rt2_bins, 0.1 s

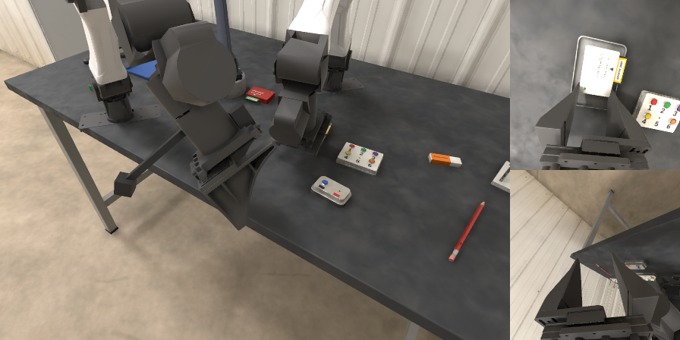R 545 -105 117, 38 47 -80, -91 1 -42, 55. L 280 132 20, -25 22 -94, 68 73 -1, 49. Camera 804 -150 442, -70 20 -68, 27 96 0

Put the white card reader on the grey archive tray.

0 128 128 128 128 128 128 68 128 128 128 128 128 128 38
